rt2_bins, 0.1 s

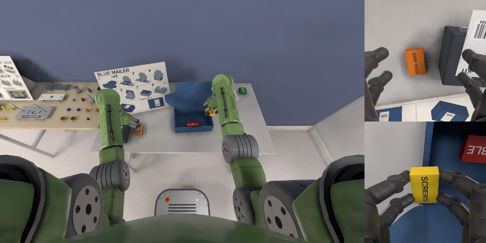R 602 -181 108, 11 1 -99, -18 98 -1, 31, tips 18 -24 146, 18 23 146, -18 23 146, -18 -23 146. L 471 302 118, 0 0 -100, -1 100 0, 97, tips 19 56 147, 18 -57 147, -18 -56 147, -18 56 147. Base. Head 0 58. Camera 103 0 786, 53 0 -85, 0 -100 0

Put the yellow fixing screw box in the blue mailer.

0 132 145 128 129 123 121 223 128 128 128 128 128 128 128 128 128 128 128 128 128 128 128 128 128 128 58 128 128 128 128 128 128 128 128 128 128 128 128 128 128 128 128 128
